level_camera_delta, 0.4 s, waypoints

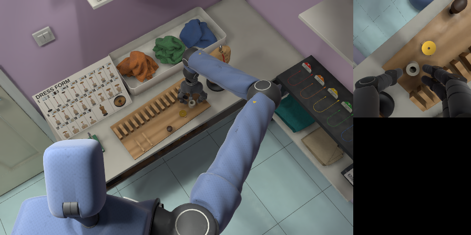R -3 1605 919, 0 100 0, -99 0 14, 46, tips 0 -34 176, 15 34 178, -15 34 178. Base. Camera 1668, -5 89 45, 100 5 0

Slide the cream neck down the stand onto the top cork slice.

R500523499500501501502t500498500i500500500m500500500 B500500500
